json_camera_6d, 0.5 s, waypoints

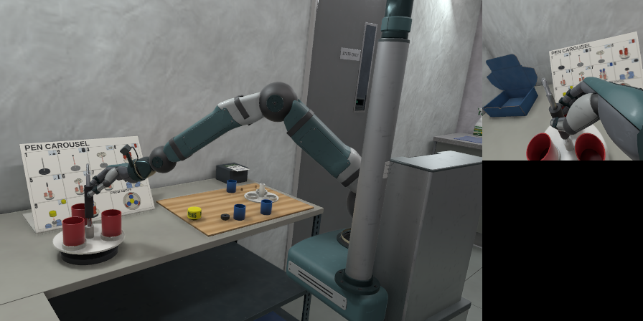R -431 87 1105, -74 62 -25, -48 -23 84, 17, tips 15 28 124, 21 59 126, 4 60 125. Camera 564, 7 -97 -24
{"arm": {"position": [-0.431, 0.087, 1.105], "rotation": [-0.464, -0.751, -0.470, -0.482, -0.231, 0.845], "gripper": 0.017, "thumb": [0.015, 0.028, 0.124], "index": [0.021, 0.059, 0.126], "middle": [0.004, 0.060, 0.125]}}

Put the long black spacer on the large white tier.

{"arm": {"position": [-0.433, 0.116, 1.112], "rotation": [-0.463, -0.751, -0.470, -0.483, -0.231, 0.844], "gripper": 0.002, "thumb": [0.017, 0.042, 0.121], "index": [0.020, 0.049, 0.123], "middle": [0.004, 0.057, 0.124]}}
